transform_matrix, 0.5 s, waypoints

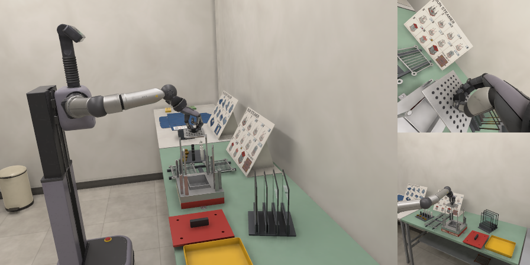R 602 -388 1088, 0 -1 -100, 100 1 0, 12, tips 12 27 104, 20 51 105, 5 52 104, -8 37 46. Base. Camera 409 -1777 1503, 15 94 -29, 98 -17 -6
matrix: -0.012 1.000 -0.002 0.602 1.000 0.012 -0.007 -0.388 -0.007 -0.002 -1.000 1.088; gripper: 0.012; thumb: 0.012 0.027 0.104; index: 0.020 0.051 0.105; middle: 0.005 0.052 0.104; ring: -0.008 0.037 0.046
base: 0.000 0.000 0.000

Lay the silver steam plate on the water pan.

matrix: -0.043 0.999 0.009 0.607 0.999 0.043 -0.013 -0.419 -0.014 0.008 -1.000 0.948; gripper: 0.000; thumb: 0.015 0.045 0.097; index: 0.018 0.043 0.102; middle: 0.005 0.041 0.098; ring: -0.008 0.036 0.047
